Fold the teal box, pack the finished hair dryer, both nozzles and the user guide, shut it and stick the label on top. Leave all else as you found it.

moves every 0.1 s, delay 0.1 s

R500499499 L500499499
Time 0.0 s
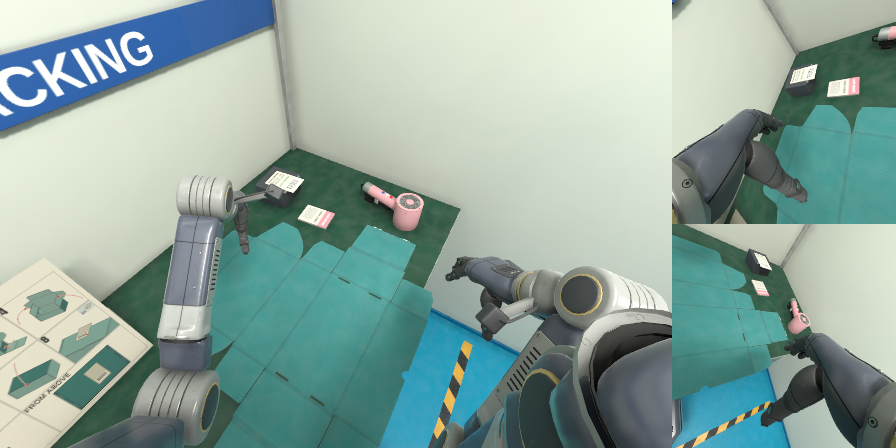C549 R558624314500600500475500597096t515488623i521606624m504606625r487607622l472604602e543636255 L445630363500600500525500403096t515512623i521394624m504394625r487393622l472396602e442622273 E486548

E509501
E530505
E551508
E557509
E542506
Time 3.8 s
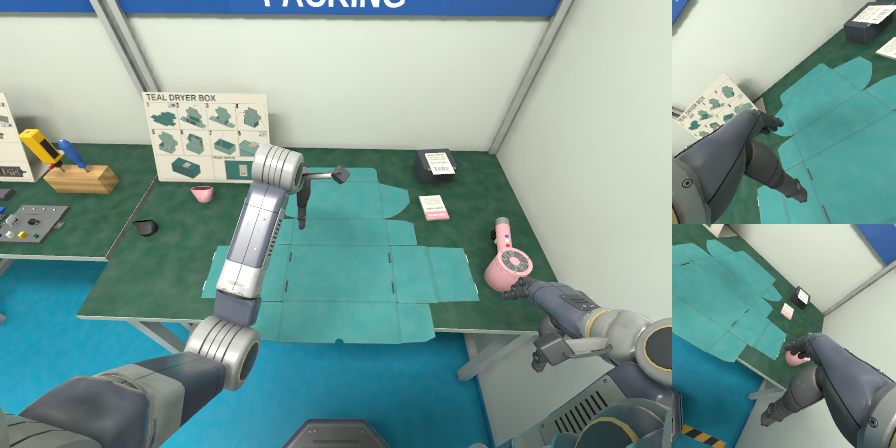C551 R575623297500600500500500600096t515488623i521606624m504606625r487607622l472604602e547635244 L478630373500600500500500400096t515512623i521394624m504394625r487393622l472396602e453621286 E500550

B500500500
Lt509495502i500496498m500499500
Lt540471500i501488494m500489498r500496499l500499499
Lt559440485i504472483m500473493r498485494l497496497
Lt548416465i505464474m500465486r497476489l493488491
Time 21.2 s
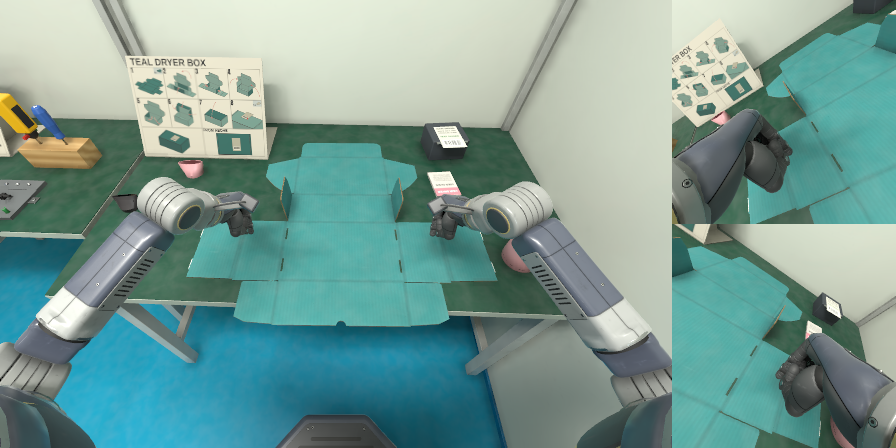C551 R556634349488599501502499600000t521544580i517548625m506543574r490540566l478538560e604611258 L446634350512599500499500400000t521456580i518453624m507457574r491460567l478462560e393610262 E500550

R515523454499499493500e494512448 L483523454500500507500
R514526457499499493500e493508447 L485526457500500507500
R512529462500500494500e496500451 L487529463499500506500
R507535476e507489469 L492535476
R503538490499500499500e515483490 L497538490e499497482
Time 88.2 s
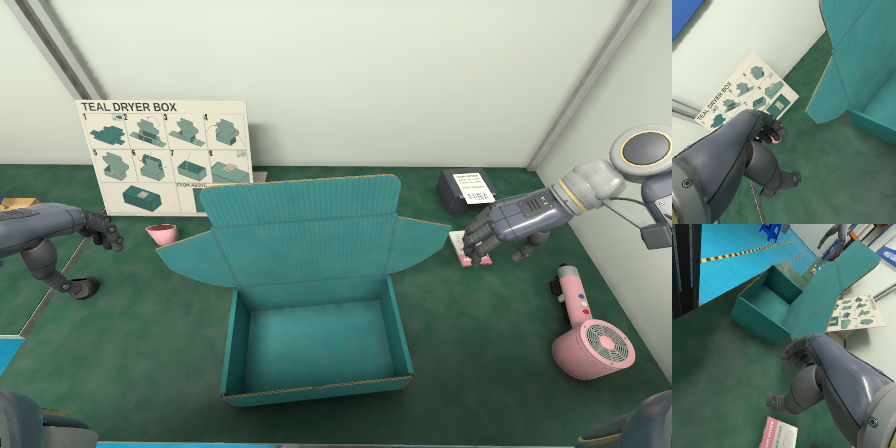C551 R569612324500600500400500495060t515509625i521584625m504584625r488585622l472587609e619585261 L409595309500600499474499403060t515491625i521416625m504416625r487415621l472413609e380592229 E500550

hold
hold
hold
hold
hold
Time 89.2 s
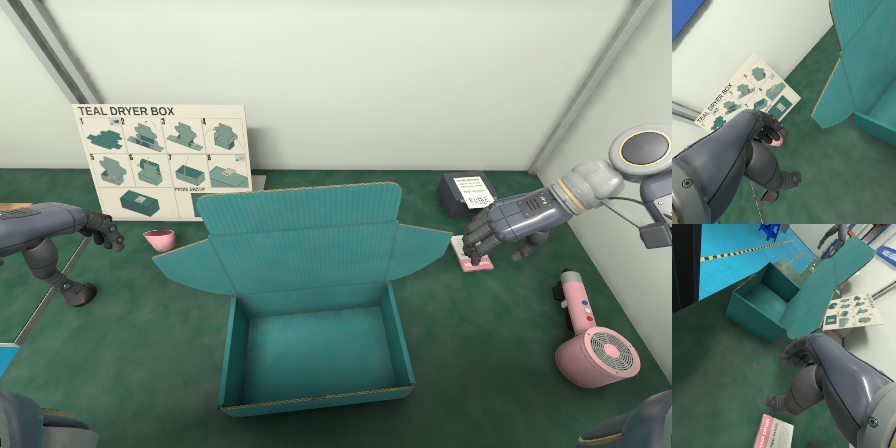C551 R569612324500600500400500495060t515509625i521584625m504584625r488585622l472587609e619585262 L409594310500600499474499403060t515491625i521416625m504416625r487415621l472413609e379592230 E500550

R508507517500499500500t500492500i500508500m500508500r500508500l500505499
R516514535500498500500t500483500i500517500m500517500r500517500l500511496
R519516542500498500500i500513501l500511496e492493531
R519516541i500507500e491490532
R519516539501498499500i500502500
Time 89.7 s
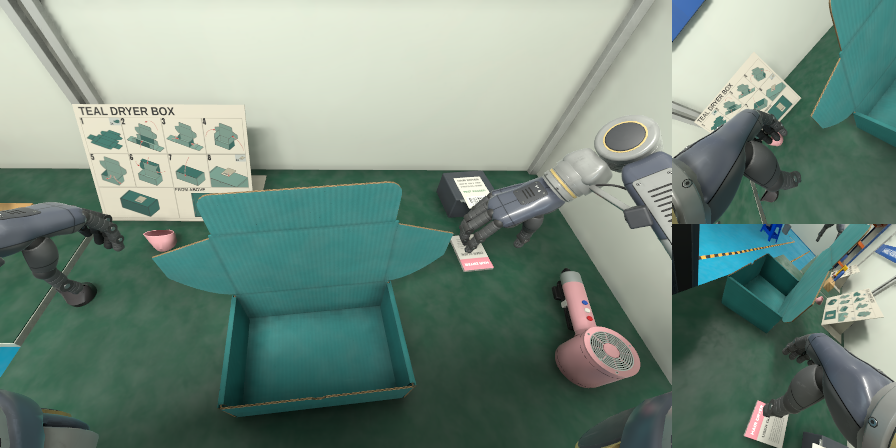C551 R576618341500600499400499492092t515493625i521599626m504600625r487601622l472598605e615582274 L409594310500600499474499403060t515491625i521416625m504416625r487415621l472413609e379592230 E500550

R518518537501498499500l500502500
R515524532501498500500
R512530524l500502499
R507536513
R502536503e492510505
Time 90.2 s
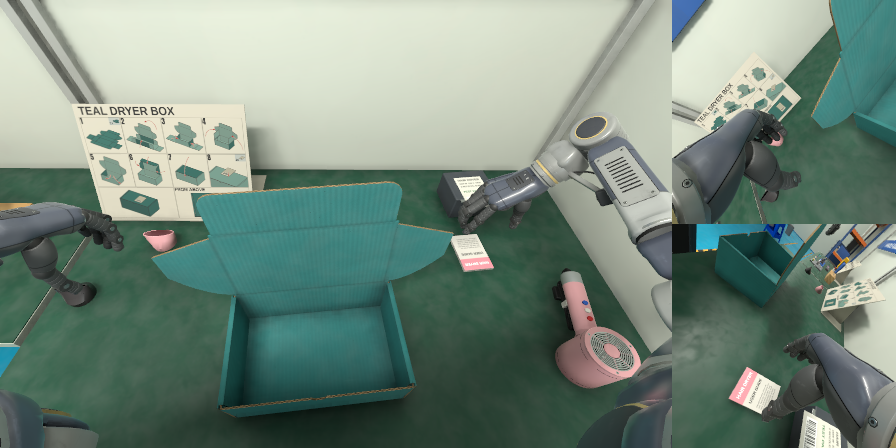C551 R584633357499600500401499490093t515493624i521601626m504601625r487601622l472599605e607583288 L409594309500600499474499403060t515491625i521416625m504416625r487415621l472413609e379592229 E500550

R500522499
hold
R500500499
hold
R500502499
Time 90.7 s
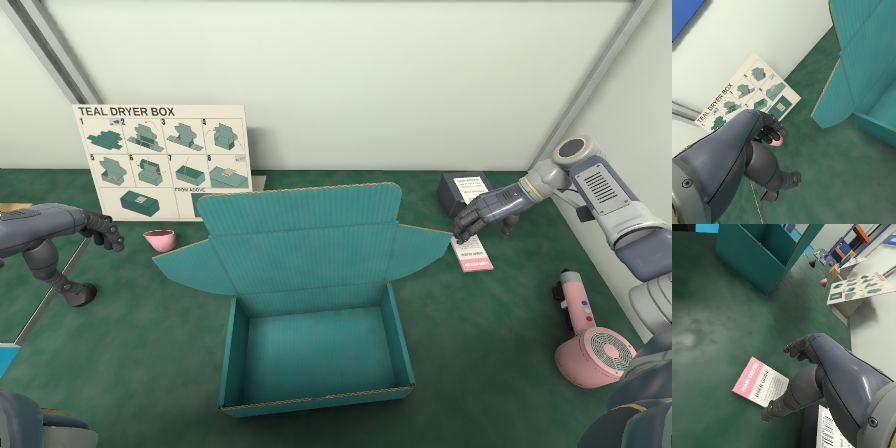C551 R584640357500600500401500489093t515493624i521601626m504601625r487601622l472600605e606585288 L409595309500600499474499403060t515491625i521416625m504416625r487415621l472413609e379592229 E500550

R500513499
R499525499500499500500
R499529499
R499527499
R500522499
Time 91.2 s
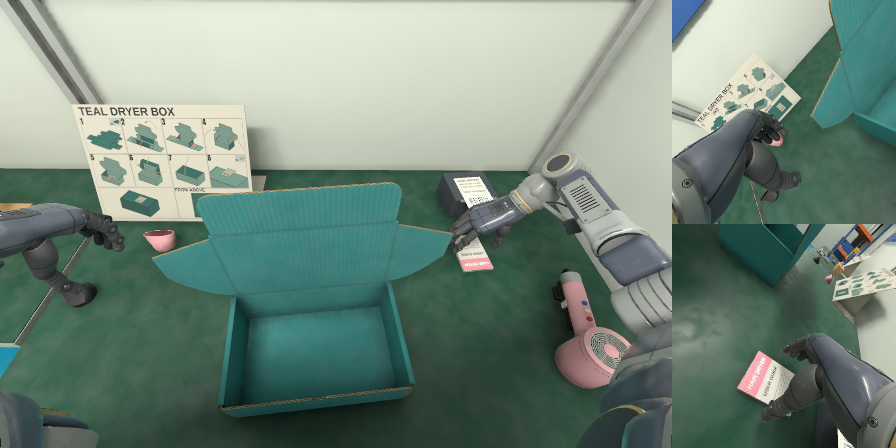C551 R583653357500600500401500489093t515493624i521601626m504601625r487601622l472600605e603590289 L409595309500600499474499403060t515491625i521416625m504416625r487415621l472413609e379592229 E500550

R500517499
R500509499
hold
R500501499500500499500
hold
Rt500503500i500497500m500495501r500496500l500496502
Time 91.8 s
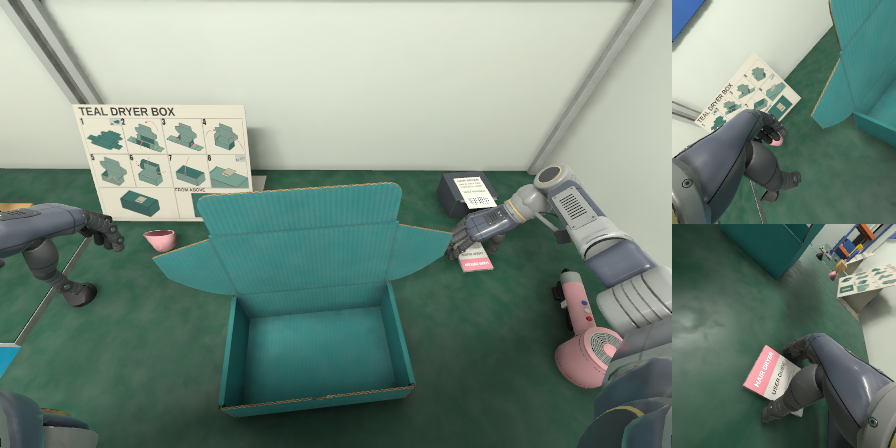C551 R584656357500600500401500489093t515493624i521601626m504601625r487601622l472600605e601592290 L409595310500600499474499403060t515491625i521416625m504416625r487415621l472413609e379592230 E500550

Rt500504500i500496500m500494501r500495500
Rt500504500l500496502
Rt500504500i500497500r500495500l500496502
Rt500504500i500497500r500495500l500496502
Rt500504500i500497500m500495500r500495500l500496502
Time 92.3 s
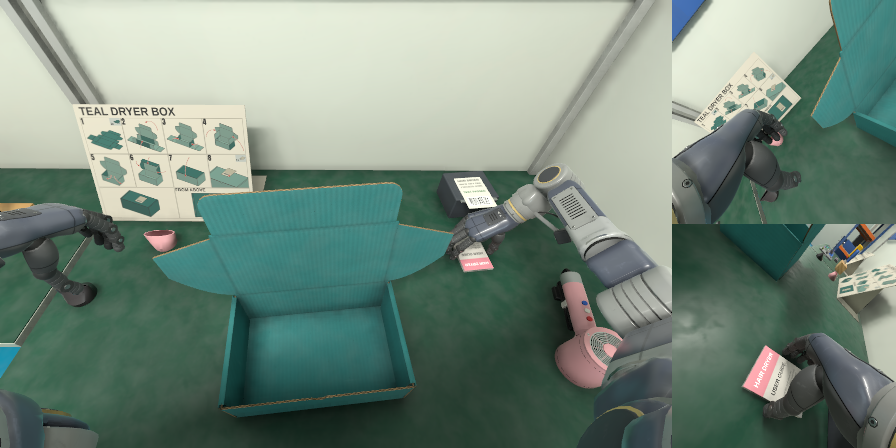C551 R583656357499600500401499489084t515498625i521595626m504600625r488594622l472593608e601592290 L409595310500600499474499403060t515491625i521416625m504416625r487415621l472413609e380592230 E500550

Rt500504500i500497500m500499501r500495500l500496501
Rt500505500i500497500r500495500l500495501
Rr500495500l500494500
Rt500505500i500497500r500495500l500494500
Rt500501500i500497500m499500500r500499500l500495500
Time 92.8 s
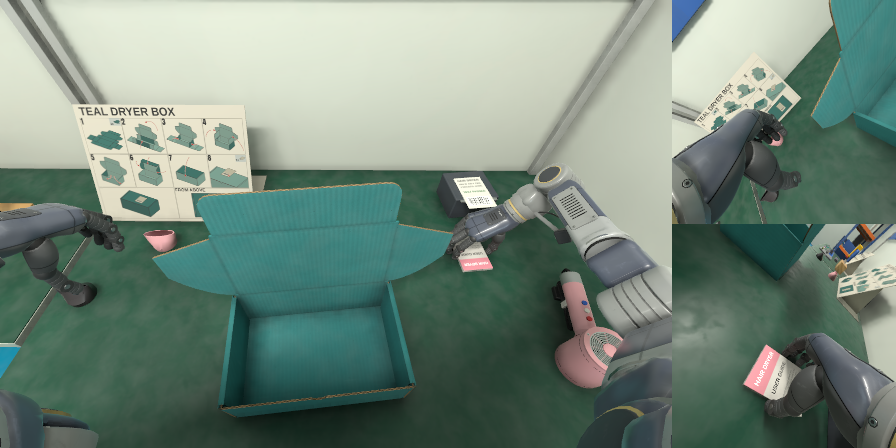C551 R583656357499600500401499489077t516503624i521591626m504600625r487587622l473583609e601592290 L409595310500600499474499403060t515491625i521416625m504416625r487415621l472413609e379592230 E500550

Rt499500500r500501500l500494500
Ri500497500l500494500
Rt500501500i500501500r500502500l500497500
Rt500506500i500499500m500499500l500513499
Rt500511500i500497500m500497500
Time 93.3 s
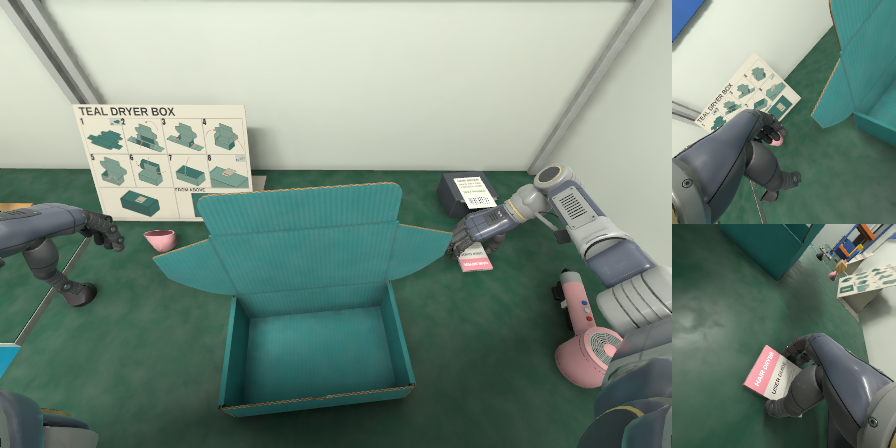C551 R584656357500600500401500489077t515503624i521590626m504600625r487590622l472586609e601592290 L409595310500600499474499403060t515491625i521416625m504416625r487415621l472413609e379592230 E500550

R500501499t501513500i500495500m500496500
R500500499i500494500r500499500
R500498499t501512500i500492500m500495501r500498500l500499501
R500489499i500491500m500495501l500498501
R501478499i500490500e508490498
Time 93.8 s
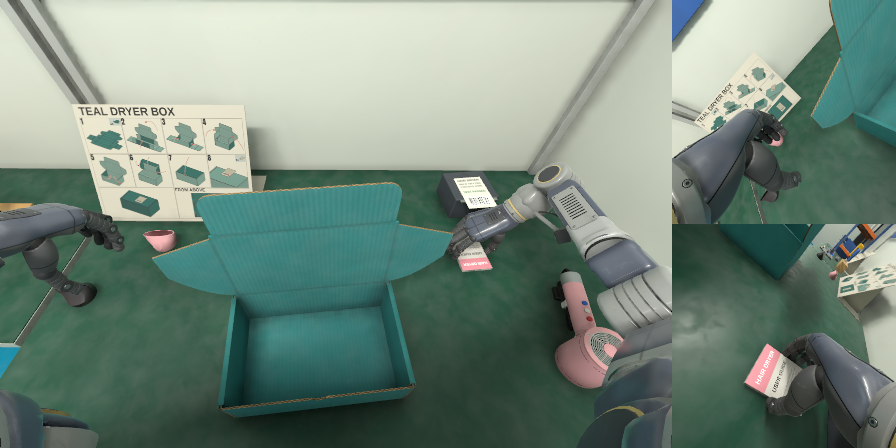C551 R583654357500600500401500489071t515506624i521591625m504595626r487589622l472591609e602591289 L409595309500600499474499403060t515491625i521416625m504416625r487415621l472413609e379592229 E500550

R501467499e510486498
R500463498e509487499
R499475498e505492501
Re501497502
R500499500
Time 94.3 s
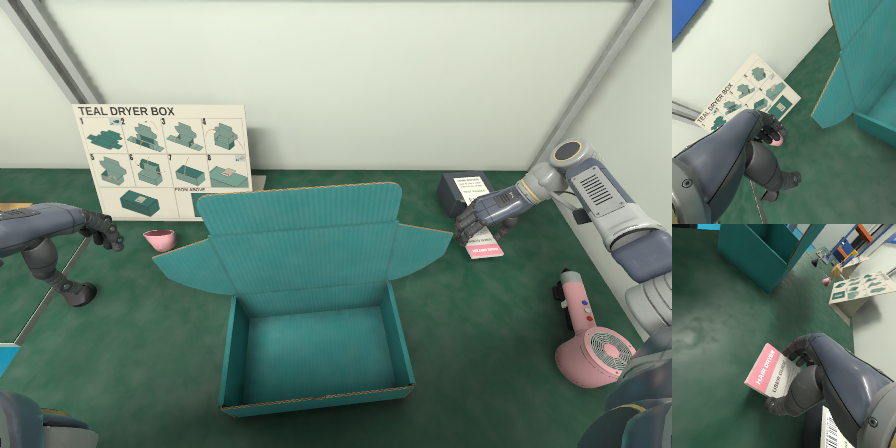C551 R583641357500600500401500489071t515506624i521591625m504594626r487588622l472590609e606586288 L409594309500600499474499403060t515491625i521416625m504416625r487415621l472413609e379592230 E500550

hold
R500496499
R500480498
R500463499r500498500
R500455499e507480501
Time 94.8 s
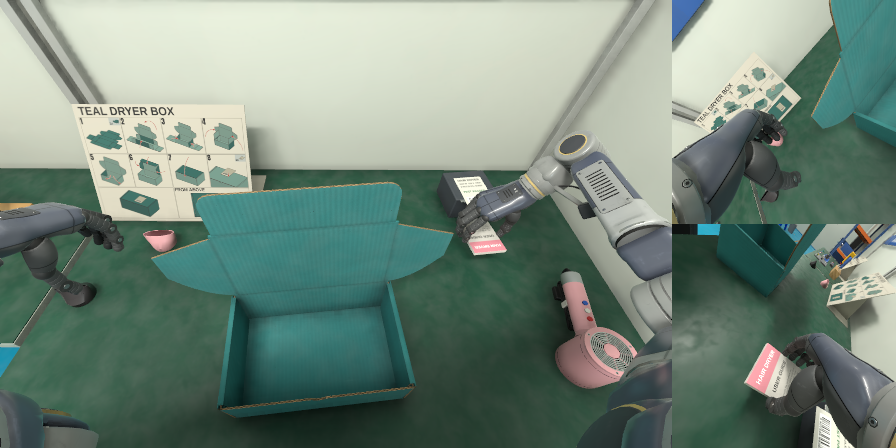C551 R583630357500600500401500489071t515506624i521591625m504594626r487588622l472590609e607583288 L409594309500600499474499403060t515491625i521416625m504416625r487415621l472413609e379592230 E500550

R500458499e506478503
R500474499e502488503
hold
hold
hold
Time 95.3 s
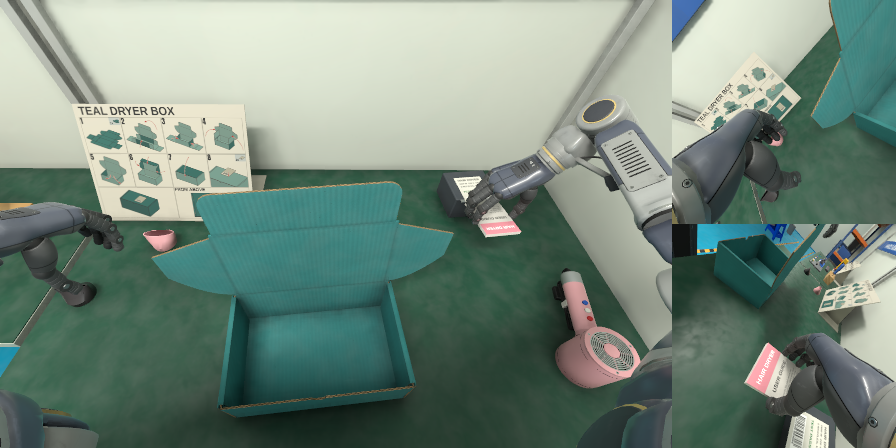C551 R583621357500600500401500489071t515506624i521591625m504594626r487587622l472590609e609577288 L409594309500600499474499403060t515491625i521416625m504416625r487415621l472413609e379592230 E500550

hold
hold
B497501498
B489506492
B478513483
B467519474
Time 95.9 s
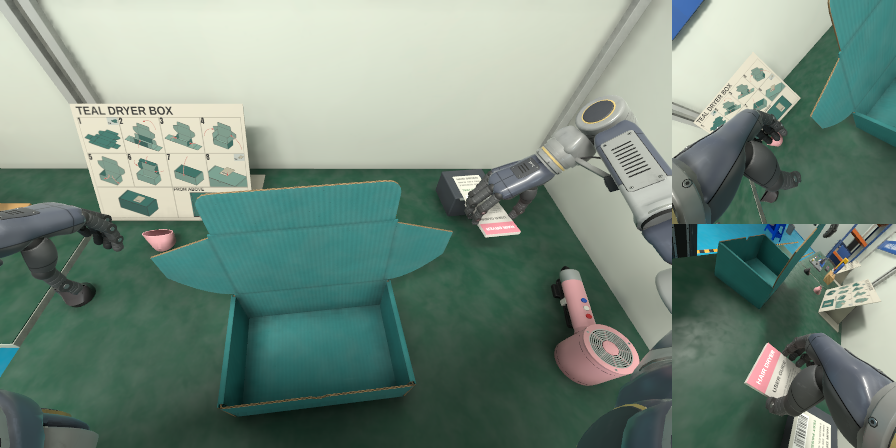C551 R583622356500600500401500489071t515506624i521591625m504594626r487587622l472590609e608577284 L408594309500600499474499404060t515491625i521416625m504416625r487415621l472413609e377592227 E500550

B458524468
B451528463
B448530460
Rt502511500 B448530460
B450529462
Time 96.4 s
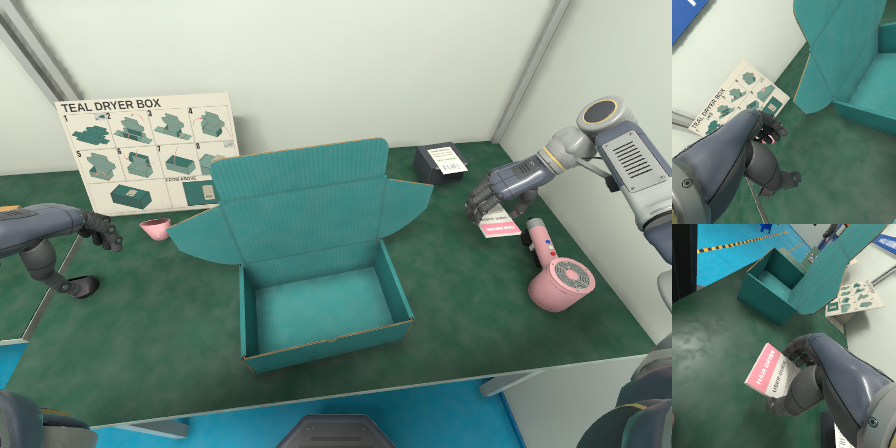C551 R583621357500600500401500489071t515506624i521591625m504594626r487587622l472590609e609577289 L409594309500600500474500403060t515491625i521416625m504416625r487415621l472413609e379592230 E500550

B455527465
B462523470
B471517477
B481510485
hold
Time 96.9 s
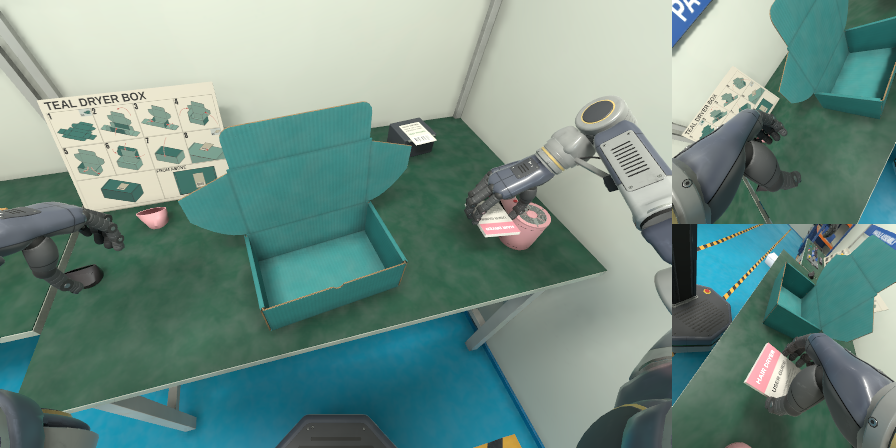C551 R584621358500600501401501489071t516506624i521591625m504594626r487587622l472590609e609577289 L409594310500600500474500403060t515491625i521416625m504416625r487415621l472413609e380592231 E500550

hold
hold
hold
hold
hold
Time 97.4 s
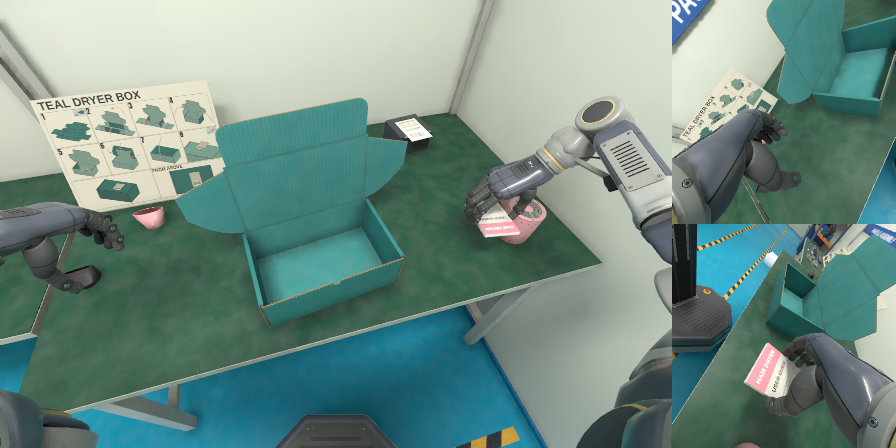C551 R583622357500600500401500489071t516506624i521591625m504594626r487587622l472590609e608577288 L409594309500600499474499404060t515491625i521416625m504416625r487415621l472413609e379592229 E500550

hold
hold
hold
hold
R483499498500507500500
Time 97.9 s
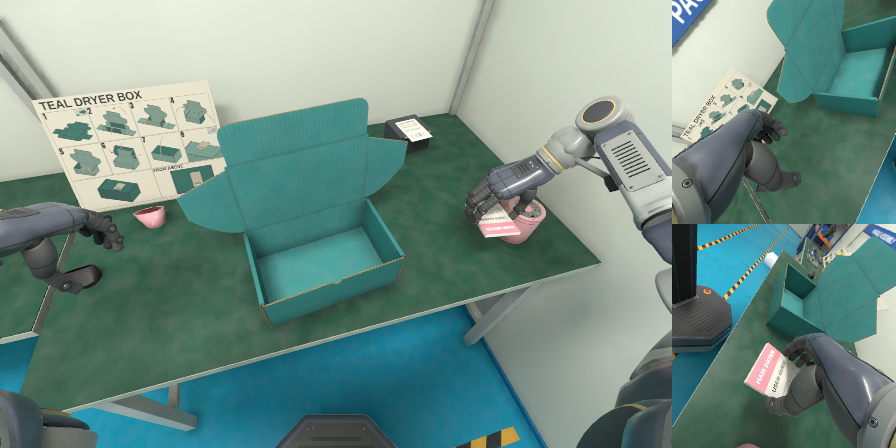C551 R583621357500600500401500489071t516506624i521591625m504594626r487587622l472590609e609577288 L409594309500600499474499403060t515491625i521416625m504416625r487415621l472413609e379592229 E500550

R467498497500515500500
R461498496500518500500
R460498497500518500500e504509489
R460498497501517501500
R461499497501517501500
